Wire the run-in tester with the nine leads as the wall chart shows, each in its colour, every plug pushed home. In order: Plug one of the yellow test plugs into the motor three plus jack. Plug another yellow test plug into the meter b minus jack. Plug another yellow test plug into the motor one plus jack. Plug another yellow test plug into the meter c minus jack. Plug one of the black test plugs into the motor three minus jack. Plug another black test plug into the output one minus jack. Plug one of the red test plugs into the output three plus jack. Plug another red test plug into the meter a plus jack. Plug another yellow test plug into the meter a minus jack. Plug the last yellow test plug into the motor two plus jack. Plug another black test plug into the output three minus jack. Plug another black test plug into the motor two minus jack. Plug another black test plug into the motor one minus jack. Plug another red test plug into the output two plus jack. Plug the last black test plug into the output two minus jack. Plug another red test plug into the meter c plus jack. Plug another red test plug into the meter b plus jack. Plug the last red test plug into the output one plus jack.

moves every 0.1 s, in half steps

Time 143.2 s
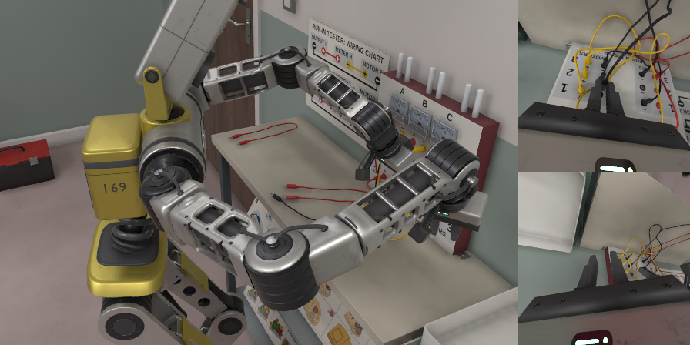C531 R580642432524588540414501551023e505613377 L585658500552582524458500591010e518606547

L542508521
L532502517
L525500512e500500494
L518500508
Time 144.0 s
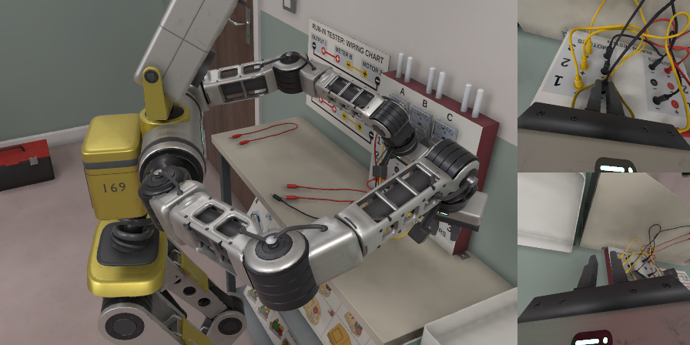C531 R580642432524588540414501551023e505613377 L594659504552582524459500591010e519608546

hold
L512500508501500499500
L521500514502500496500
L523500516502500493500
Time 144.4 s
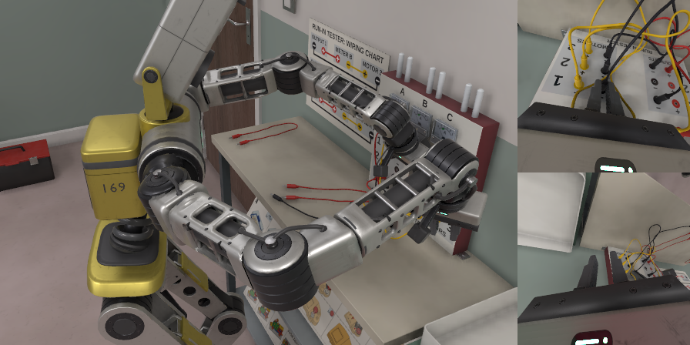C531 R580642432525588540414501551023e505613377 L594659504552582524459500591010e519609545

L526500519
L521500516503498494500
hold
hold
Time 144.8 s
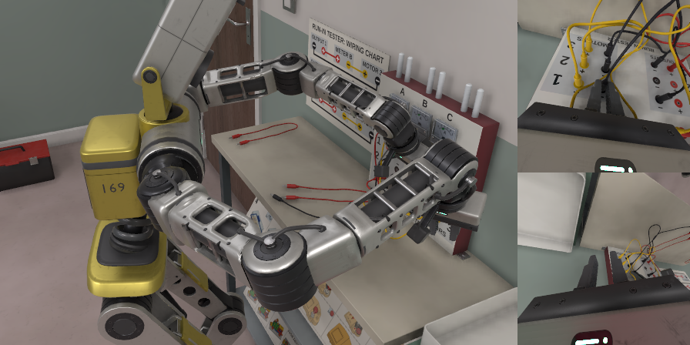C531 R580642432525588540414501551023e505613377 L595659504553581524459500591010e519609545

L518500513502498496513
L515500513
L510500507500500497500
L497502497
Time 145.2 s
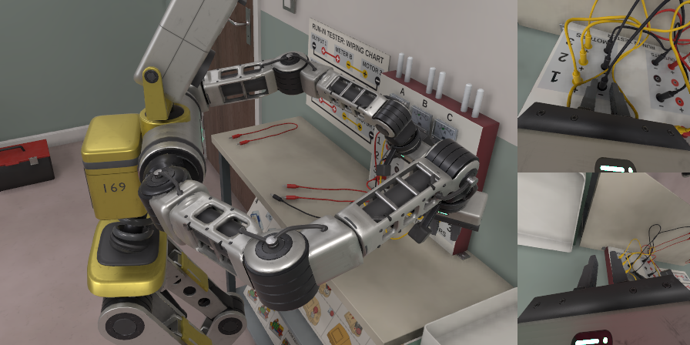C531 R580642432524588540414501551023e505612377 L597659505554581524459500591023e519609546

L488498492500500500500
L476490486499500501500
L465484483
L455480481
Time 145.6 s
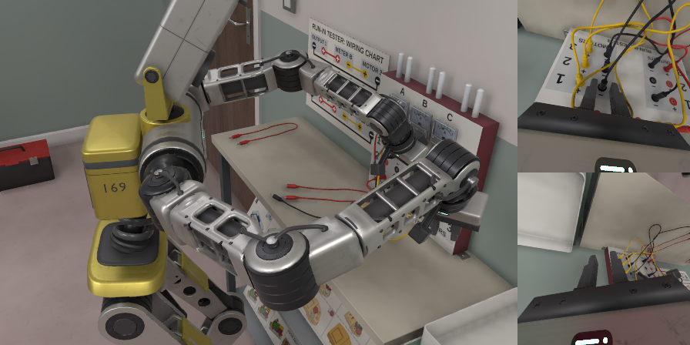C531 R580642432524588540414500551023e505613377 L592657503553581524459500591023e519607547

L444470475e491466505
L435460471501502501500
L433448475501506501500
L436444483500514500500
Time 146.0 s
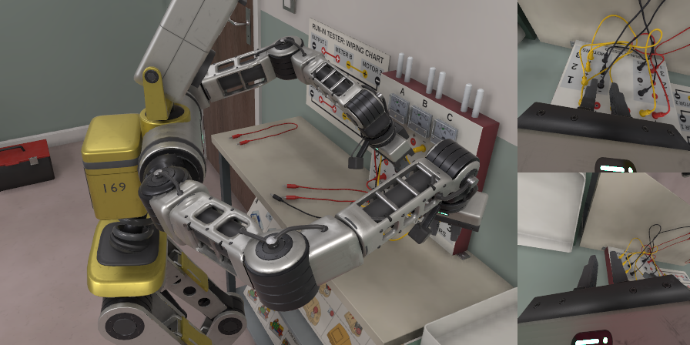C531 R580642432524588540414500551023e505612377 L578648497554581523461500592023e516599549

L436462496500534500500
L437484509500552500500e480482584
L440502517500562500500e476496601
L440510520500570500500e472512608
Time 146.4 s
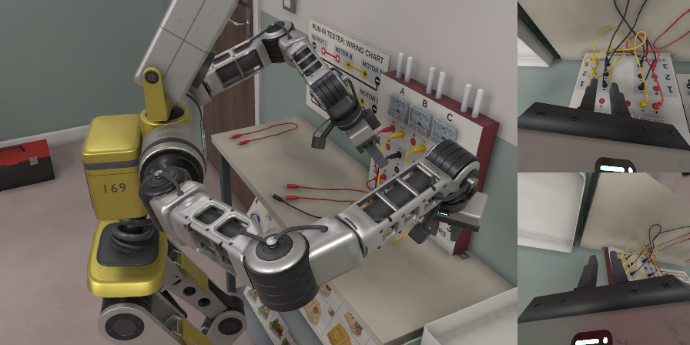C531 R580642432524588540414500551023e505613377 L564643498559581503495500600023e512595565

L438514522500572500500
L438514522500572500500
L438514522499572499500
L438514522499572499500
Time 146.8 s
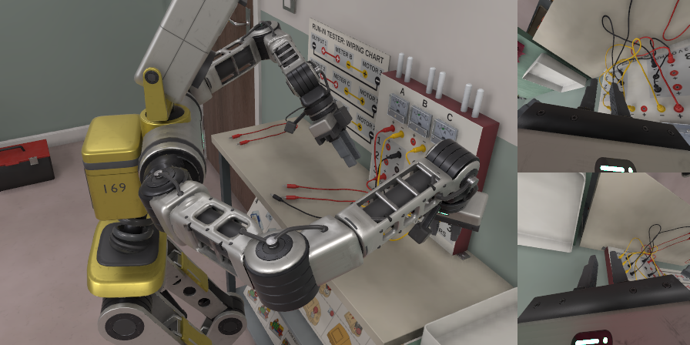C531 R580642432524588540414500551023e505613377 L551646502553580471548500588023e503602588

L438514522500572500500e449536577
L440514523500572500500
L441514522497572500500
L441514522497572500500
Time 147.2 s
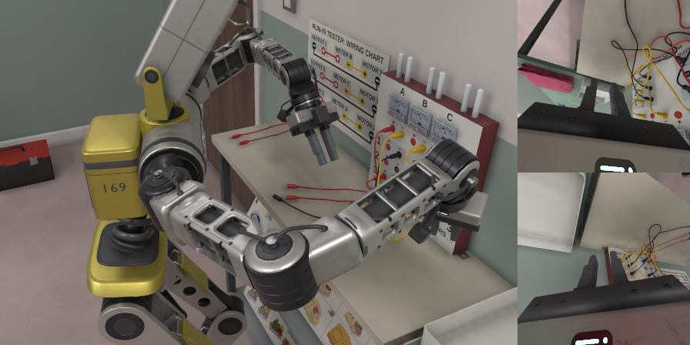C531 R580642432524588540414500551023e505613377 L537649507530579447587500550023e492611602

L448520526500572500500
L459528530500572500500
L473536536499572501500
L481542542499574501500e504534499
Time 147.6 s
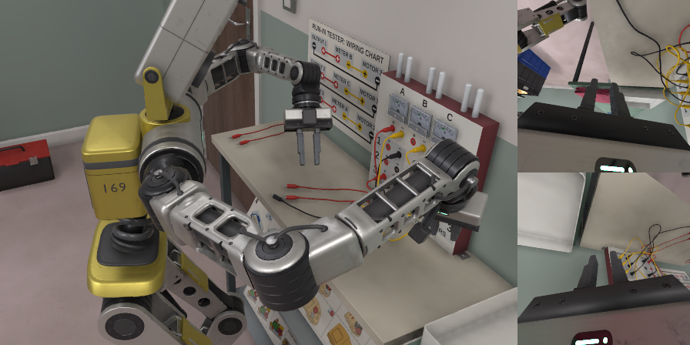C531 R580642432524588540414500551023e505613377 L527655514498579438600500497023e488621607

L487546542499574499500e516528488
L487546542499572499500e525524483
L487546542500572500500
L488546543500572500500
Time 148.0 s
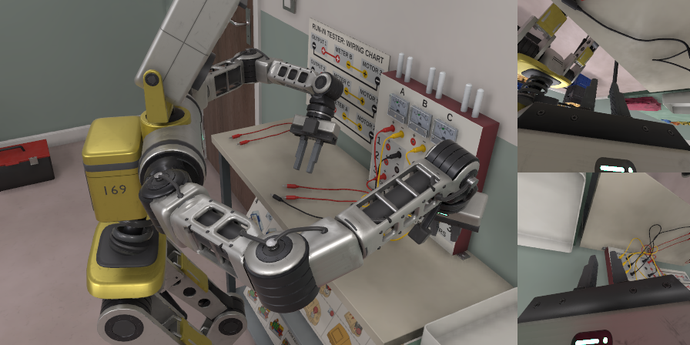C531 R580642432524588540414500551023e505614377 L524665523465578448583500445023e493627603

L488548543500572500500
L488548543500572500500
L488546543500572500500e531512466
L488546543500570500500e528510466
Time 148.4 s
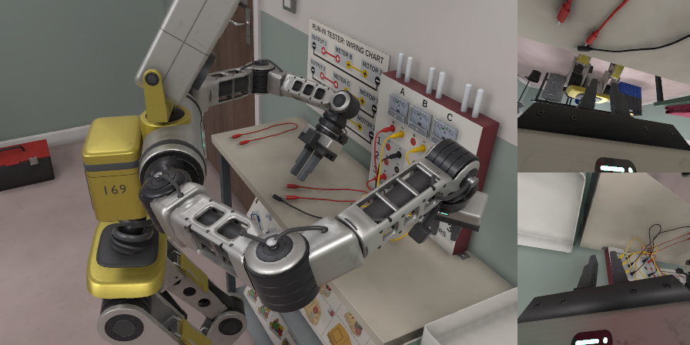C531 R580642432524588540414500551023e505613377 L521675533442577473542500409023e500631596

L489546541501568501500e527502467
L490544536501564501500e525486471
L493530528500548500500e519476480
L496518520500530500500e510472490
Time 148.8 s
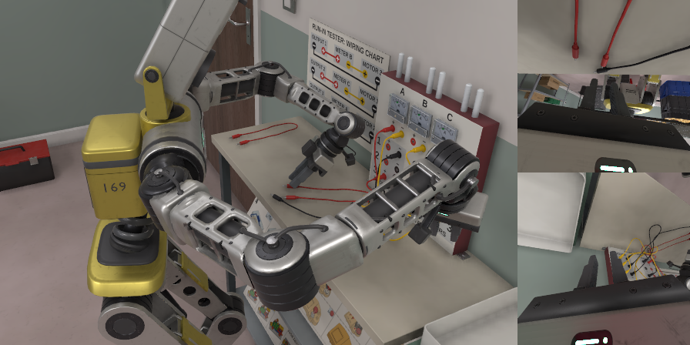C531 R580642432524588540414500551023e505612377 L519684541435576502497500400023e505629591

Re501502501 L498508510500514500500
L500502503500504500500
L500500500
hold
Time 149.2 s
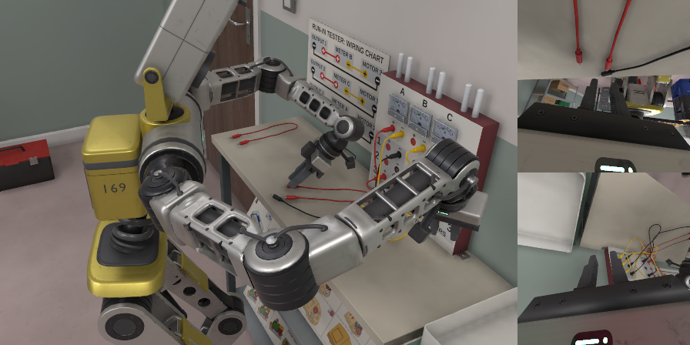C531 R580642432524588540414500551023e505613377 L519685542436576506490500400023e506627590

hold
hold
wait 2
L499510499500496500500
L499522499500494500500
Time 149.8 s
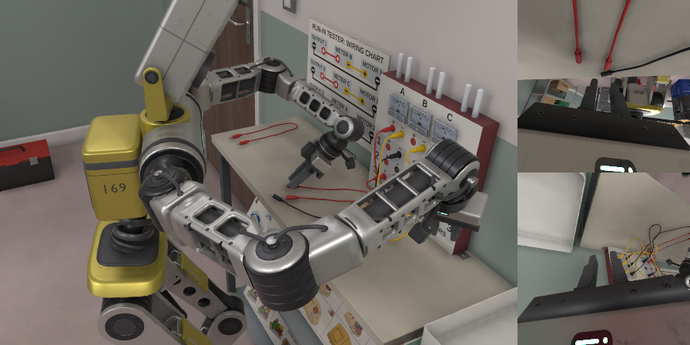C531 R580642432524588540414500551023e505613377 L519686542436576505492500400023e506627590

L499532499500492500500
L499538499500490500500
L497536500
L500528500
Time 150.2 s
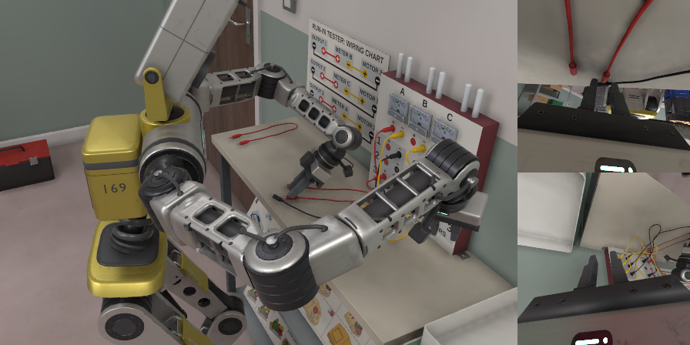C531 R580642432524588540414500551023e505613377 L518694542435576502497500400023e505631590

L500520500
L500514500
hold
hold
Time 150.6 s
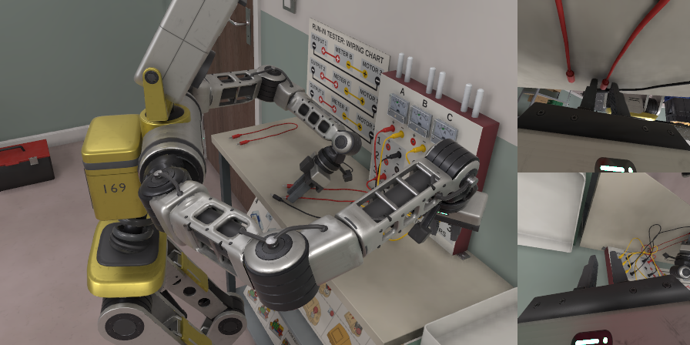C531 R580642432524588540414501551023e505613377 L518696542435576502497500400024e506633589

L501504499499500499477
hold
hold
hold
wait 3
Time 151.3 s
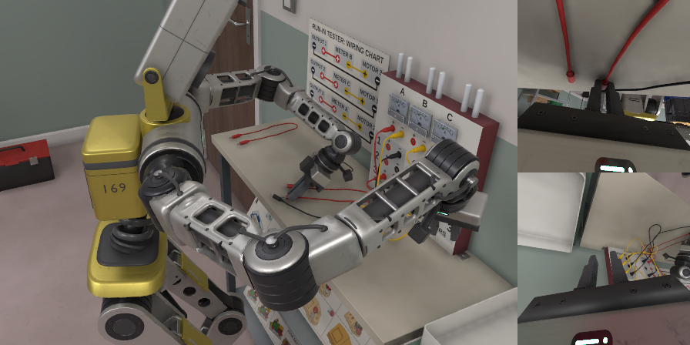C531 R580642432524588540414500551023e505613377 L519696542436576502497500400010e505633590

L499504499
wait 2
L499494499
L499484499500498500500
L501468499501490499500
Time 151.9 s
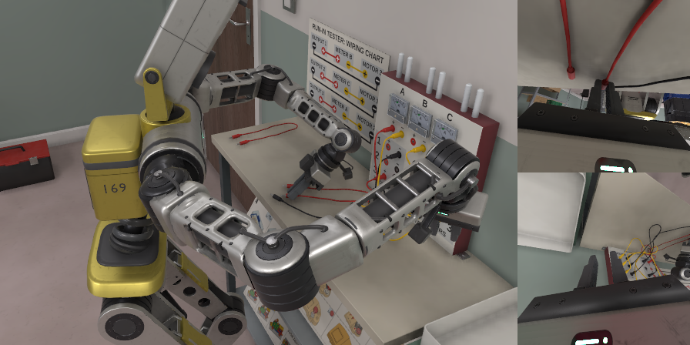C531 R580642432524588540414500551023e505613377 L518694541436577501499500400010e505632590

L504458496503480500500
L509460495501462501500
L512468492504446502500
L513474491504434502500e472484534
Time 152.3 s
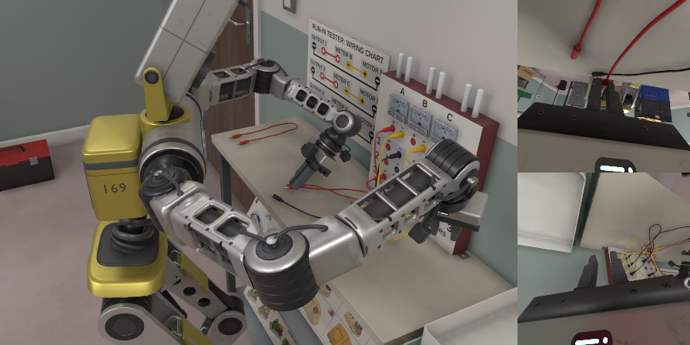C531 R580642432524588540414500551023e505613377 L520686540438577482531503405010e501629595

L513474488504430502500
L515474486503428503500
L516476488503428503500
L515476489504430504500e452490539
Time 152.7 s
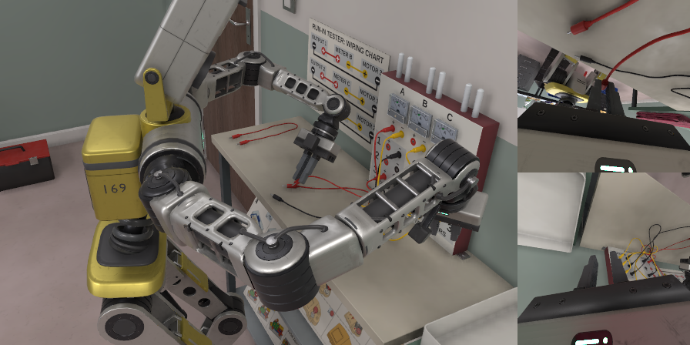C531 R580642432524588540414500551023e505613377 L524681537455577454577506436010e492627604

L515474489503430506500e452484536
L516476488501428504500e449482536
L516478488501428504500
L515476489501430507500
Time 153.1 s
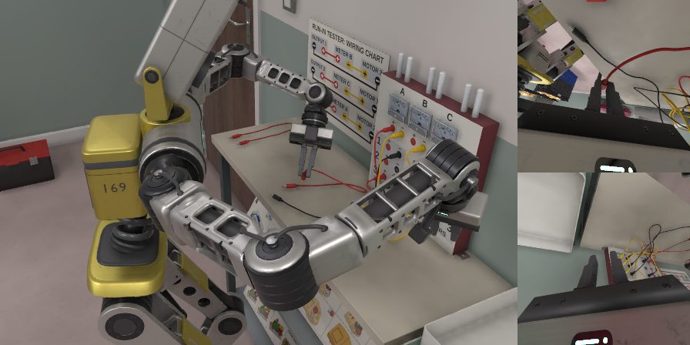C531 R580642432524588540414500551023e505613377 L527675535483576438598510485010e481624611

L515474489500430506500
L515474489500428506500
L513476488500428506500
L513476488497428506500
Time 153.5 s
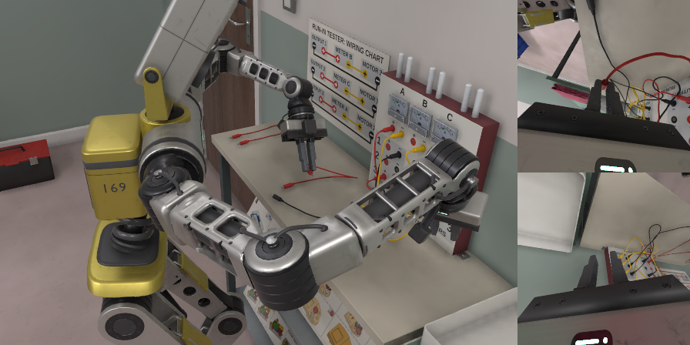C531 R580642432524588540414500551023e505612377 L530670532515576437591514539010e471622616

L515476489497430506500e479480506
L515478489497434506500e491478502
L515480489496436504500e504480496
L521486494496434504500
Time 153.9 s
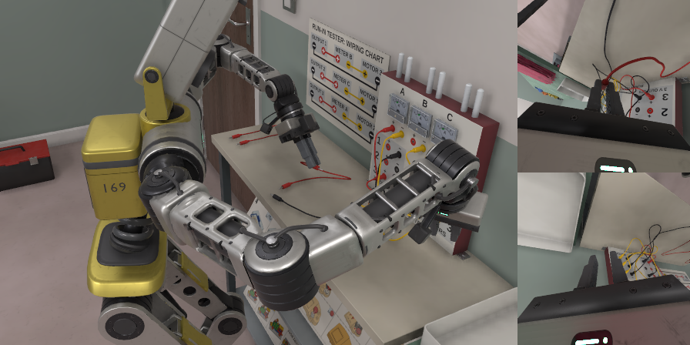C531 R580642432524588540414500551023e505612377 L534665530542575449561518577010e468617616

L534490499496432504500
L552500503494430503500
L570510511494428500500
L579518517494428500500
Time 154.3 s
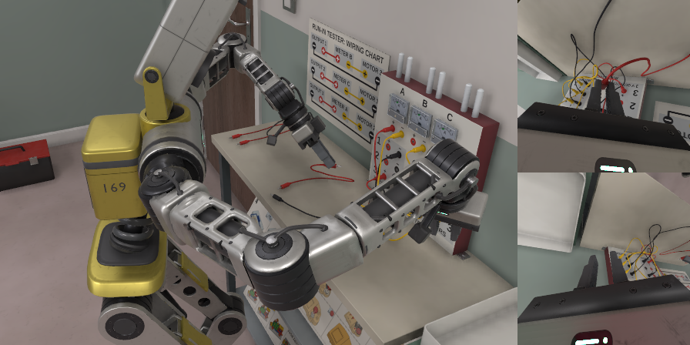C531 R580642432524588540414501551023e505612377 L546666531562575475513522597010e480616611

L581520517494428500500e580502451
L580518519494432500500e576500444
L576516520496440498500
L569514521497456500500
